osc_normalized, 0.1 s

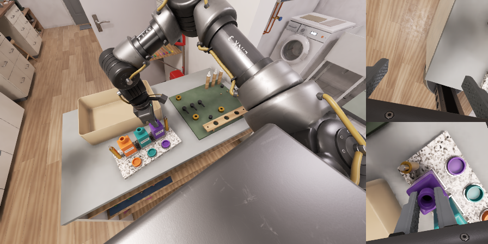R 479 -139 129, -7 -20 -98, -94 35 0, 22. L 523 357 268, 0 0 -100, 0 -100 0, 110. Base. Head -34 53. Camera 112 -41 604, 50 -34 -80, -56 -83 0

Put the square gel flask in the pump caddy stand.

[-0.003, -0.004, 0.002, -0.003, 0.004, 0.000, 0.34, 0.000, 0.000, 0.000, 0.000, 0.000, 0.000, -1.00, 0.000, 0.000, 0.000, 0.000, 0.000]
